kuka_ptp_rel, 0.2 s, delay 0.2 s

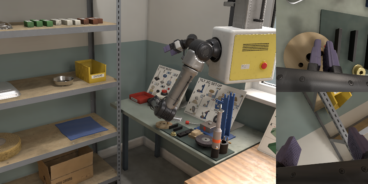R joints 49 -10 -47 99 21 -76 40, 526 202 504, 57 66 -49, -57 75 35, 94. L joints 0 27 -16 88 64 -71 111, 398 238 54, 7 -60 -80, -96 -26 11, 9. Torso joints 454. Base. Camera -1289 994 888, 90 -28 -33, -29 -96 2

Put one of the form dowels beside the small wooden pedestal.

L: PTP_REL {A1 0.17, A2 -0.15, A3 -0.08, A4 -0.16, A5 -0.09, A6 0.01, A7 0.02}
L: GRIP(0.0)
